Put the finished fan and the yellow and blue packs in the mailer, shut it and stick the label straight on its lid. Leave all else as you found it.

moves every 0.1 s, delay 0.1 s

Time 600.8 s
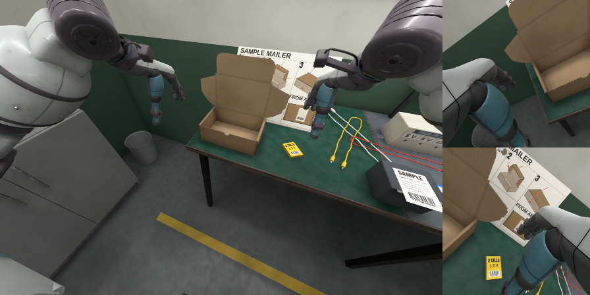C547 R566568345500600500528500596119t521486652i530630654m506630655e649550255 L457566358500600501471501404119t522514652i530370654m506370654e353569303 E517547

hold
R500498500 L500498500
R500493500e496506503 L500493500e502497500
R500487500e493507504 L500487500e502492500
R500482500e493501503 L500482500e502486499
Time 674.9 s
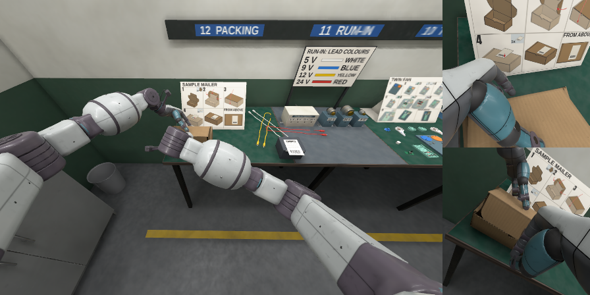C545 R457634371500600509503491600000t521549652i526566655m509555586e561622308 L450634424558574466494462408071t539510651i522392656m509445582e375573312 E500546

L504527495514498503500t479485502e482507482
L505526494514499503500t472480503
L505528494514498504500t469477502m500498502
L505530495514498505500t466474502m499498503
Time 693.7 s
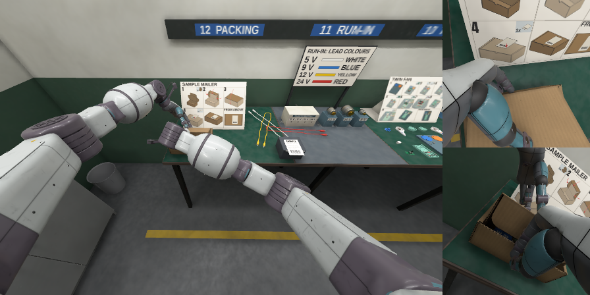C546 R449643388500600510502490600000t521549652i526566655m509554585e553618312 L451635426556561444498434425065t521500653i522383654m508446593e396569325 E500546

Rm500501500 Li499503501
hold
hold
R501503502499499500500m500500501 L500501499501500500500
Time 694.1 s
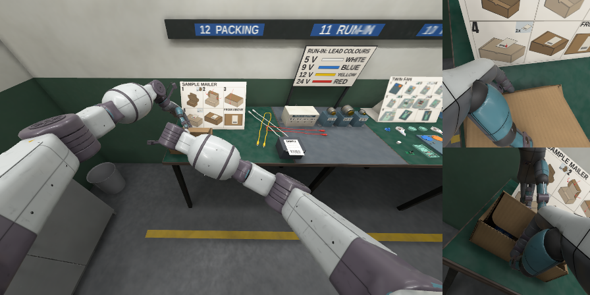C546 R449643388500600509502491600000t521550653i526566655m509555584e553618311 L451635426556562444498434425065t521500653i521383655m508446593e395568325 E500546

L500502499502500500500i500504500
L500502499502500500500
R500503502 L500502498502500500500
L500502498502500500500
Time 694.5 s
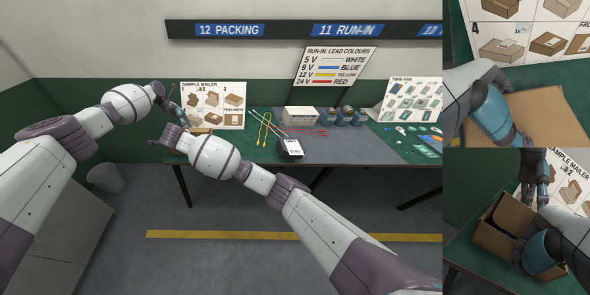C546 R449643388500600509501491600000t521550653i526566655m509554585e553618311 L451635425556564447498437423064t521500653i522384654m508446593e392569323 E500546

L500502498502500500500
Rt500502499 L500502498503500500500i499504501
L500502498503500500500
L500503498503500500500
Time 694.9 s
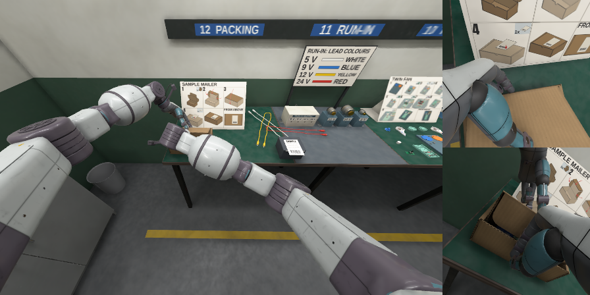C546 R449644388500600509502491600000t521550652i526566655m509554584e553618311 L451635425556565449498440420065t522500653i521384655m508446593e390569322 E500546

L500503498503500500500
Ri500499500 L501503497503500500500t498499500
L501503497503499500500t497499500
L500504497504499500500
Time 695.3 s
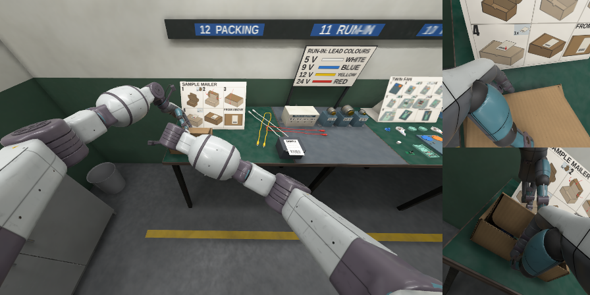C546 R449644388500600509502491600000t521550652i526566655m509554584e553618311 L451635425556567451497442419065t523500653i521384655m508446593e388570321 E500546

L500504497504500500500
R501499502i500498499 L501505497504500500500t496499500i500503500
Lt495499500
L501505497503500500500t494499500
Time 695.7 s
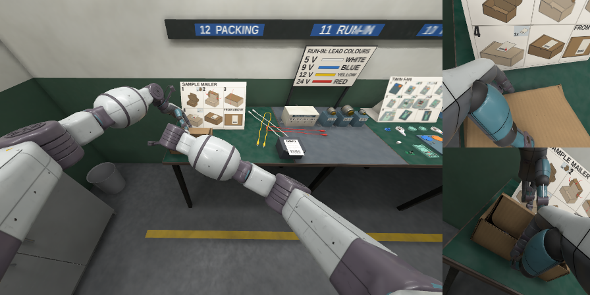C546 R449644388500600509502491600000t521550652i526566655m509554584e554618311 L451635425556568453498445416064t524500653i521385655m508446593e385570319 E500546

R501499502
R501498496
R501497489 Lt493499499
R504494483 Li501502500
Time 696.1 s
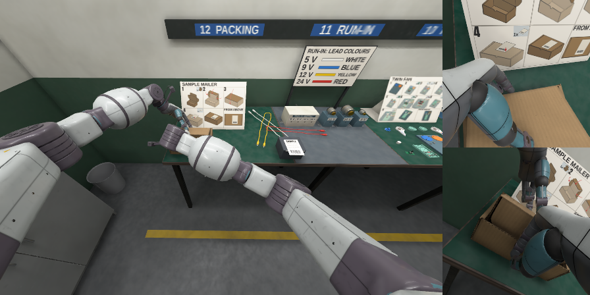C546 R449644386500600509502491600000t521550652i526566655m509554584e554619310 L451636424556569454498446416064t522500653i521385655m508446593e384571318 E500546

R508489480i500497500e511501498 Lt495498500
R511484478 L499502499503500500500i501501500
R513483479i500497499 L500503498506500500500
R512486481 L499504497507500500500t497498500
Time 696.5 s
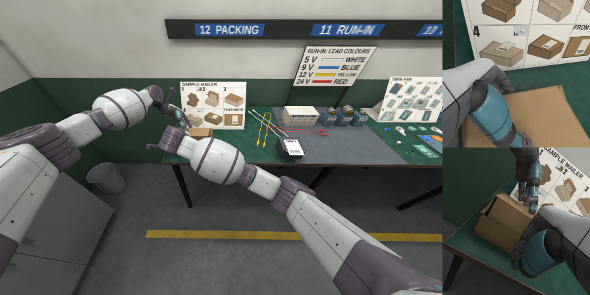C546 R452640379499600509501491600000t521550652i526566656m509555585e558620309 L451637424556570456498448415064t520500653i522386654m508446593e383571317 E500546

R509487485 L499504497507500500500t498498500i500500501
R505493491 L499505497508500499500i499500501
L500505497508500499500t499498500i499499500
L499504497508500500500
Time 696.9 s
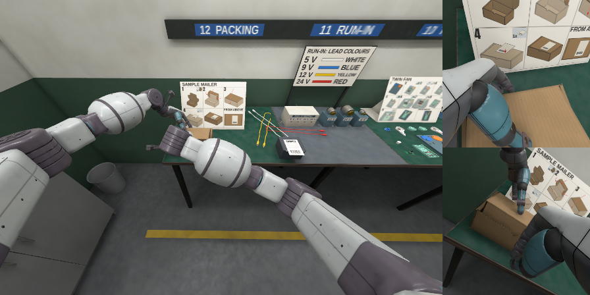C546 R457635373499600509501491600000t520549652i525566655m509555585e562621308 L451638424556574463498457410064t519500653i522385655m508446593e378573313 E500546

L500505497508500500500
R500500500 L501507496508500499500t498498500
L501509495508500499500
L502511495509500500500
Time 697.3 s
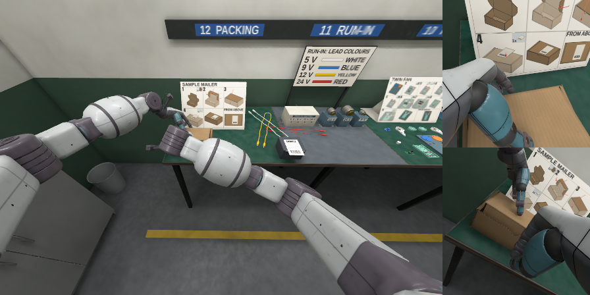C545 R457635373500600509501491600000t520549652i525566655m509555585e562621308 L450638423557577471497467406065t524501653i521385655m508446593e373574309 E500546

L503513495509500500500t494497500e488504489
L504515495509499500500t493496500
L504516495509499501500t491495500
L505518494509499501500t490494501
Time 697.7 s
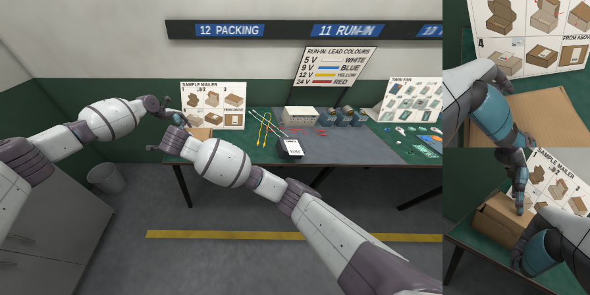C545 R457635373500600509501491600000t520549652i525566655m509555585e562621309 L450637423557578476496473404067t526503653i521385655m508446593e370574307 E500546

L505519495509499501500t488494501
Lt487494500
L505521495t486494500
Lt485495499
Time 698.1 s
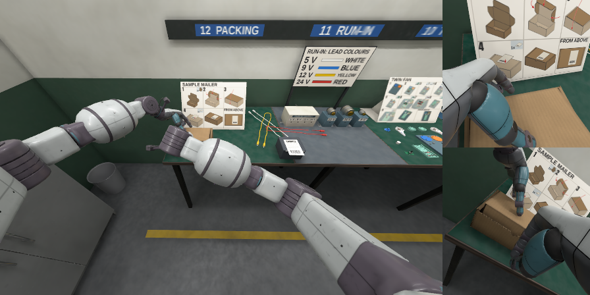C545 R457635373500600509501491600000t520549652i525566655m509555585e562621309 L450636423558579479495477403064t527500654i521385655m508446593e369574306 E500546

L505520496507498502500
L505514497t484497499
L504507499t484498499
L503502502t485499499
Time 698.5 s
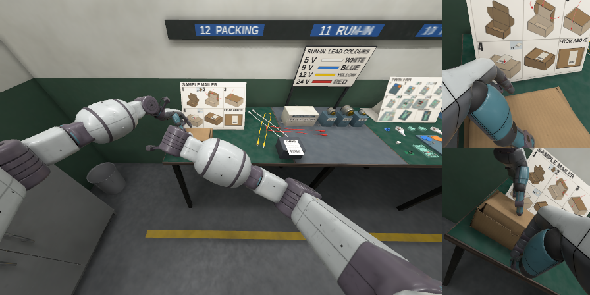C545 R457635373500600509501491600000t520549652i525566655m509555585e562621309 L450635423558579479496478403062t523497653i521385655m508446593e368574306 E500546

L501497503
L500497502t489498499
Lt493498499
hold
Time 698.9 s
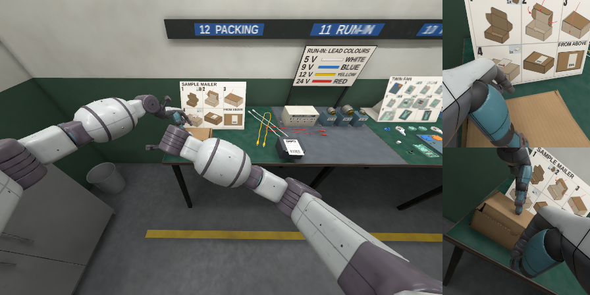C546 R457634372500600509501491600000t520549652i525566655m509555585e561621308 L451633423557580483497481402063t512498653i521385655m508446593e367573305 E500546

Lt498499500
Lt500499500
Lt501500500
R501501500 Lt503500500
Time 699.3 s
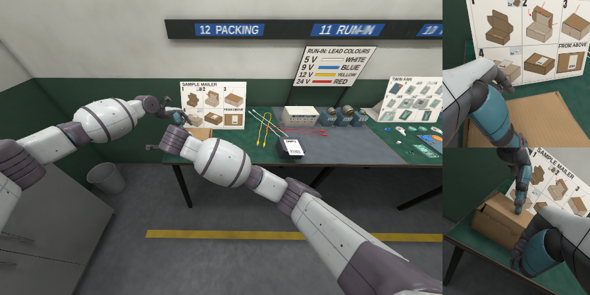C546 R457634372500600509501491600000t520549652i525566655m509555585e561621308 L451634424557581484498482402063t513499653i521385655m508446593e367573304 E500546

R502500499 Lt504500500
Lt505500501
Lt505500501
Lt505500501
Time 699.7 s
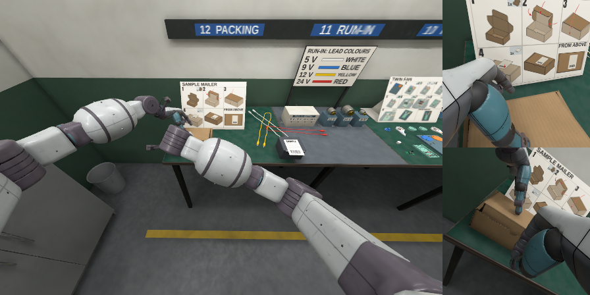C546 R457634372500600509501491600000t520549652i525566655m509555585e562621308 L451634424557581484497483402063t518499653i521385655m508446593e367573304 E500546

Lt503501500
hold
L500501500499500500500
L500501501496500500500
L500501502493500500500
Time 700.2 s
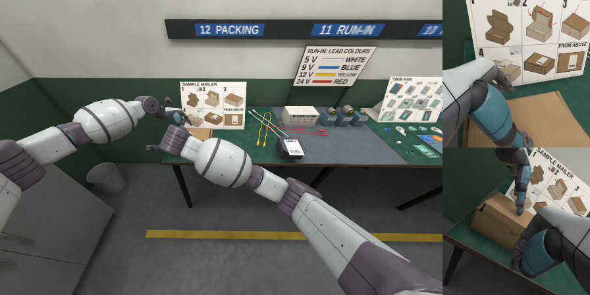C546 R457634372500600509501491600000t520549652i525566655m509555585e562621308 L451634424557581483497482402064t521500653i521385655m508446593e368573305 E500546

L500502504491500500500
L500502504490500500500
L500501504490500501500
L500501504490500501500
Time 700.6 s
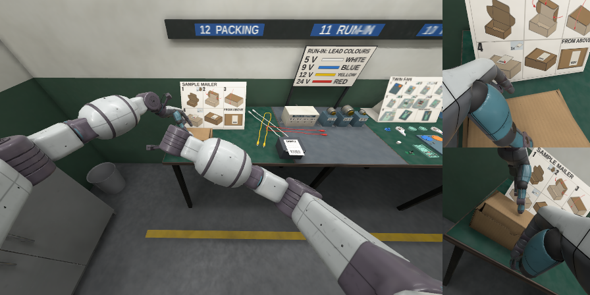C546 R457634372500600509501491600000t520549652i525566655m509555585e562621308 L451635424557577473497468405064t521500653i521385655m508446593e374572310 E500546

L501502503490500501500
L500503503490500501500
L500502504490500501500e519494515
R499503502 L500502504490500501500e520494515
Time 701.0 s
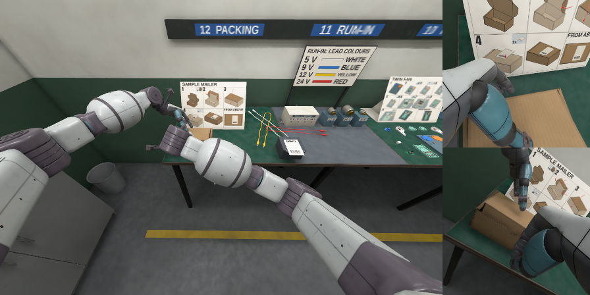C546 R457634372500600509501491600000t520549652i525566655m509555585e562621308 L451635425557573463498456410064t521500653i521385655m508446593e379572315 E500546

R495509506 L500502503490500501500e522496515
R491516510 L501502503490500500500
R489521513e492500501 L500501504491500500500
R489523515 L500501503492500501500
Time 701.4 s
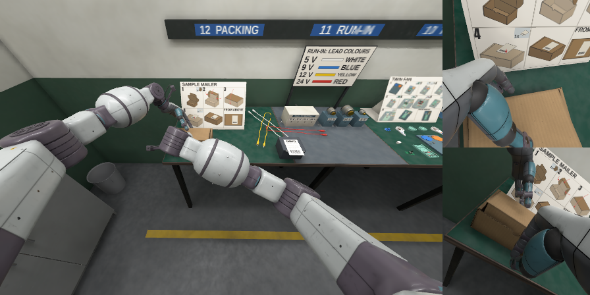C546 R454639375500600508501492600000t520549652i525566655m509555585e559621308 L451636427557566451498441419064t521500653i521385655m508446593e391570322 E500546

R490520515 L500499502493501501500
R491516514 L500498502493501501500
R495510512 L500498502493500501500
R499505511 L501498502493500501500
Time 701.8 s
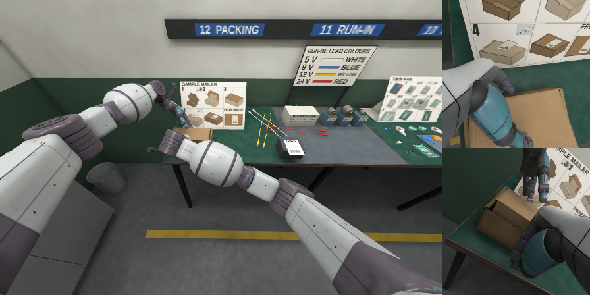C546 R450647382500600508501492600000t520549652i525566655m509555585e555621308 L451635427556560443498433426064t521500653i521385655m508446593e400568327 E500546

R500501511 L500499502493500501500
R500497509 L500499502493500500500
R500492506 L500499502493501500500
R500488504 L501499501495501501500
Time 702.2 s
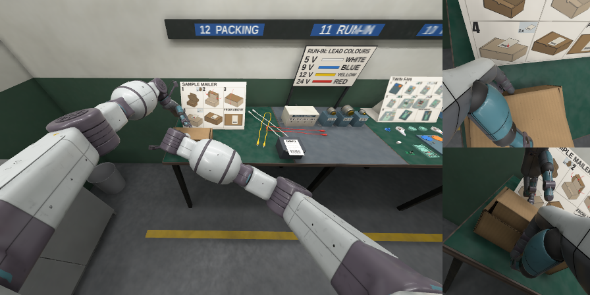C546 R450647385500600508501492600000t520549652i525566655m509554585e554620309 L451634428556554438498425434065t521500653i521384655m508446593e414567332 E500546

R501486504
R500486504e500491507 L500500499
R500486505
R500486506 Li500503500
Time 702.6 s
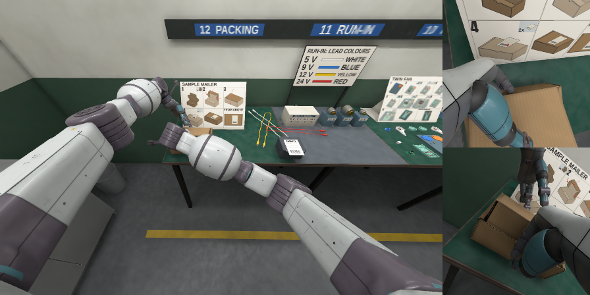C546 R450641387500600509501491600000t520549652i525566655m509554585e554617312 L451634428556553436499423436065t521500653i521382654m508446593e418566334 E500546

R501486506 L500501500499500500500
R501487503
R502490495 Li500504501
R504493488
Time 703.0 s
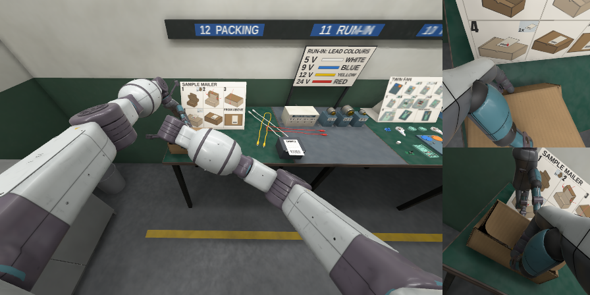C546 R450636389500600509501491600000t520549652i525566655m509554585e553615313 L451634428556552436499423436065t521500653i521383654m508446593e420566334 E500546

R504496482 L500500499
R504495479500500500500
R505491477503500500500e510503497
R507484478506500500500e513500500
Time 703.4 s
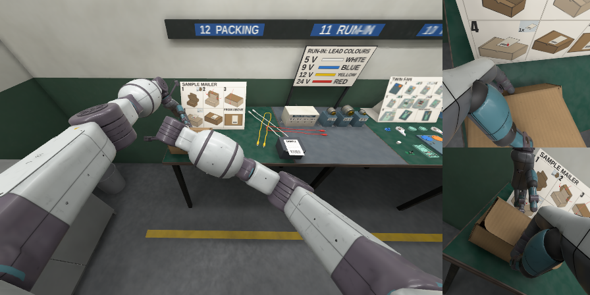C546 R452633381500600509501491600000t520549652i525566655m509555585e556617312 L451634428556552435499423436064t521500653i522385655m508446593e419566334 E500546

R508476482509500499500
R508471486511500499500
R508469488513500499500 Li499502500
R508472489512500499500 Li499501500
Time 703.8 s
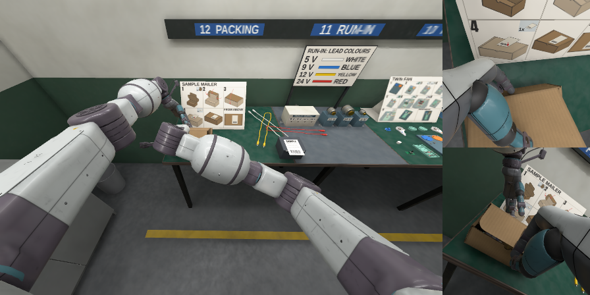C546 R455623374500597522501478597000t520549652i525566655m509555585e562617312 L451634428556552435499423436064t521500653i522385655m508446593e419566334 E500546

R507477491509500499500e509493504
R504485494506500500500e507494504
R502494498503500500500
R500499499
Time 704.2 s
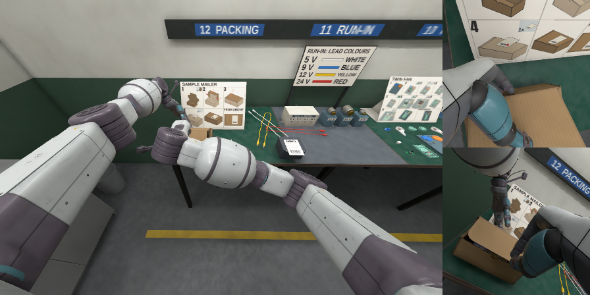C546 R458613371500593537501463593000t520549652i525566655m509555585e566614313 L451634428556552435499423436064t521500653i521385655m508446593e419566334 E500546

Li501500500
hold
hold
hold
R500499500 Li500499500
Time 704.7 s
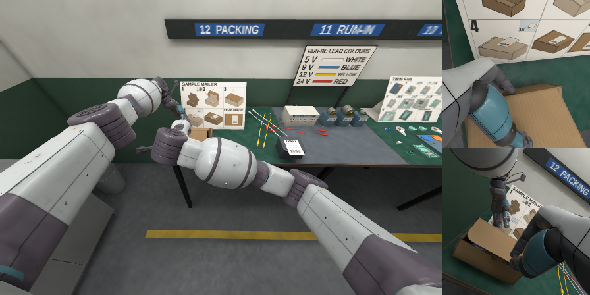C546 R458613371500593537501463593000t520549652i525566655m509555585e566614313 L451633428556552435499423436064t521500653i522385655m508446593e419566334 E500546

L501500499
R500499500
L500500500
hold
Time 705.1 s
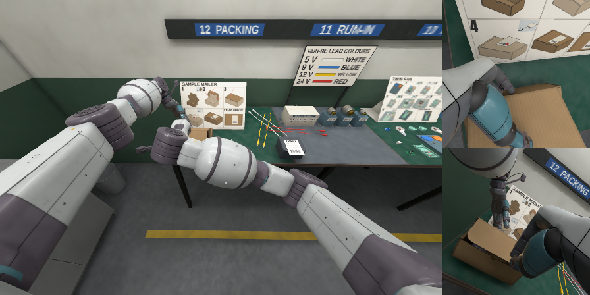C546 R458612371500593537501463593000t520549652i525566655m509555585e566614313 L451633427556552435499423436065t521500653i522384655m508446593e418566333 E500546

L500499500
R500505501503500500500 L496492501t500496500
R499510501507500500500 L492483502t500493500
R498515501509500500500 L489480501502498500500t500490500
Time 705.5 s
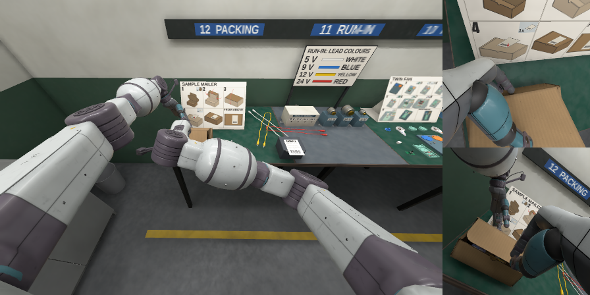C546 R458614371500592540501460592000t520549652i525566655m509555585e566615313 L450631428556552435499423436063t521498653i522384655m508446593e418565333 E500546

R497517502510500500500 L487482498505496500500t500489500
R496518501510500499500e507505494 L483484496506494500500t500489500e441495479
R496520502512500499500e507505494 L482485494508492500500t500490500
R497525504516500500500e508508491 L481486492511490500500t500491500
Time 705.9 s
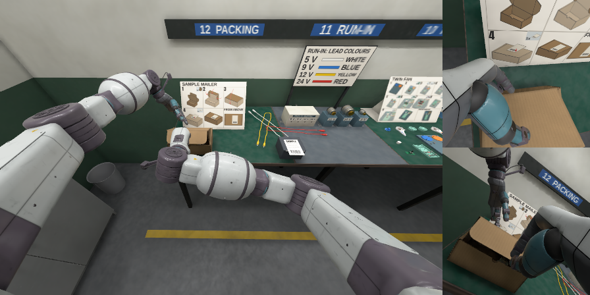C546 R457621373501583555501445583000t520549652i525566655m509555585e569618309 L444623427560559445505429430048t522484653i522384655m508446593e394562325 E500546

R497531503518500500500e506512488 L479490489513488499500t500492500
R496531503519499500500e504512489 L478488488514487499500t500502500i500503500
R495531503519499500500e501511490 L477488487514486499500t500499500i500509501m500500497
R496531504518500500500e497510491 L478489487514486499500t500502500i500502500m501500500
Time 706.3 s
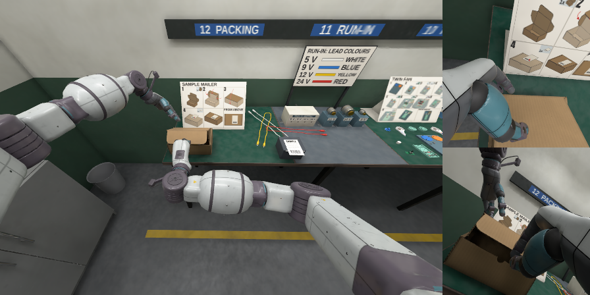C546 R455634375501565576501424565000t520549652i525566655m509555585e571623305 L434618424567567470519445419043t522480653i522388655m508446592e368561308 E500546

R497527504515500500500 L479489487514487499500t500498500i500502500m500500501
R498521503511499500500 L479490488514487500500t500498500i500504499
R499513502507499500500 L479490488514487500500i500508500
R500505501504500500500 L479490488514487499500t500498500i500510500
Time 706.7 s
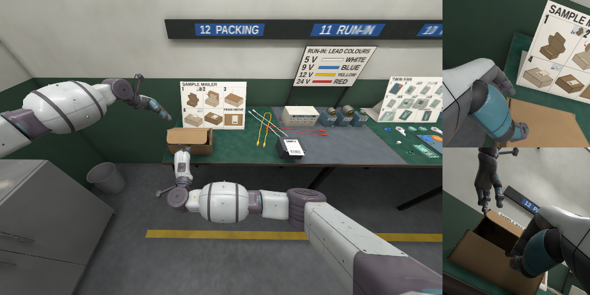C546 R454642377500552586501414552000t520549652i525566655m509555585e569626302 L426614420570571495534461414039t522478653i522392655m508446593e354560295 E500546

R499501503 L479490487514487499500t500498500i500511500
R500500510 L479490488514487500500t500498500i500511500
R500499517e498494507 L480491488514487500500t500499500i500502500
R501497519e498492508 L481492489514487500500t500492498i500507499m500500497
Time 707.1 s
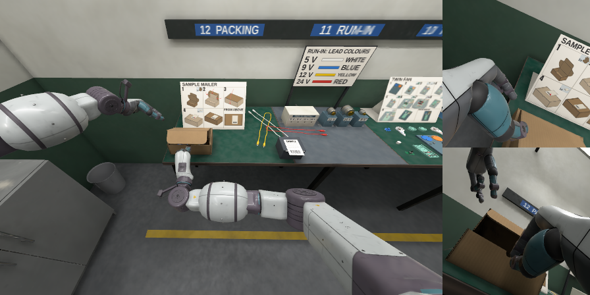C546 R454642380501550587501413550000t520549652i525566655m509555585e568626303 L417609416568569524551479416030t522476653i522405655m508446593e343558279 E500546

R501490517e499492508 L481492490514487500500t500499500i500503500m501500500
R501483512e501492507 L481492490513488500500t500499500
R500477508499500500500e502491508 L484493491511489500500t500495499i500507499m500500499
R500472508498500500500e502490509 L488494494509492499500t500501500i500501500m499500500
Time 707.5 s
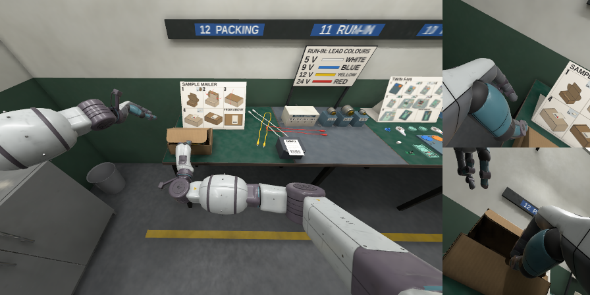C546 R454635387501550587501413550000t520549652i525566655m509555585e568621307 L408604412561561551567497426024t522472653i522409654m509446592e336560265 E500546

R500472510497500500500e502489509 L493498497506495500500t500503500
R500473513497500500500i501498500e501488510 L496500499
R500473515496500500500e500487511 L499500501501499500500
R500475516495500500500e500487511
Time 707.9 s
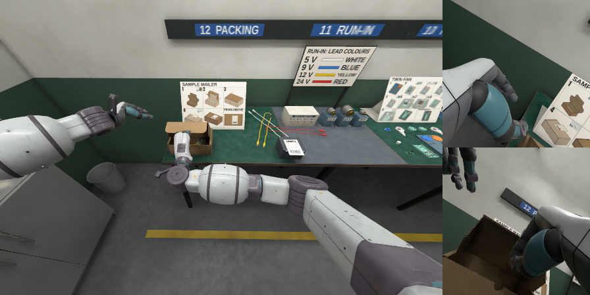C546 R454624392501554584501416554000t520549652i526566655m509555585e569616311 L406603411558558557570501428027t521475653i522409655m508446592e335561262 E500546

R500475517495500500500i500498499e499486511
R500475519495500500500e498486511
R500477520494500500500e498486511
R501479522494500500500e497485511
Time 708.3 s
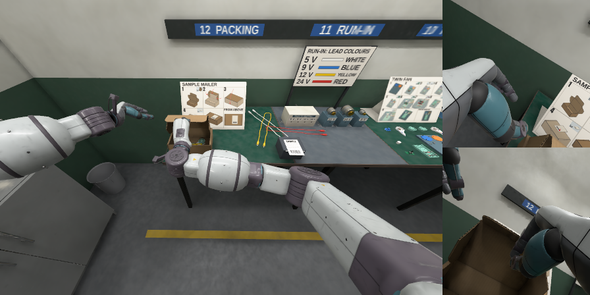C546 R454615399501560580500420560000t520549652i526566655m509555585e568612315 L406603411558557558570501429027t521475653i522409655m508446592e336562262 E500546

R501481523494500501500e497485511
R501483523494500501500e496486510
R501486521494500500500e495487509
R500487519495500500500e495488508
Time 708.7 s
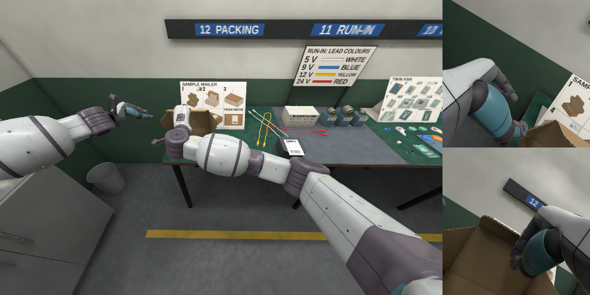C546 R454607409501568573501427568000t520549652i526566655m509555585e566604320 L406603411558557558570501429027t521475653i522409655m508446592e336562262 E500546

R500491514496500500500e497491506
hold
hold
R500500500
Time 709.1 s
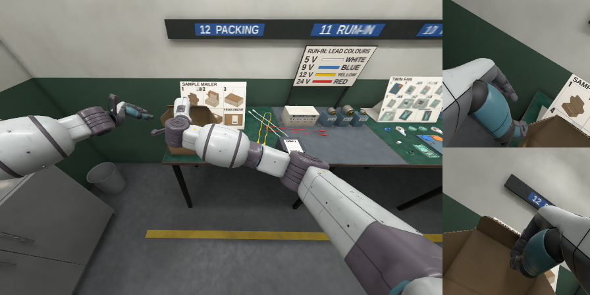C546 R454604413501571571501429571000t520549652i526566655m509555585e565601322 L406603411558557558570501429027t521475653i522409655m508446592e336562262 E500546

hold
L500501501500501500500t500498500i500503500
L502504503500504500500t500494500i500505500
L505508506500507500500t500491500
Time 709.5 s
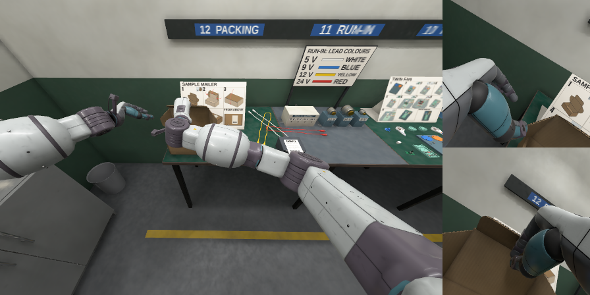C546 R454604413501571571501429571000t520549652i526566655m509555585e565601322 L406604412559557557569501428025t522474653i522410655m508446592e336562262 E500546

L507512509500510500500t500497500i501505500
L509515511500512500500t500498500i501505500
L512517513500511500500t500498500i501505500
L514517513500508500500i500503500
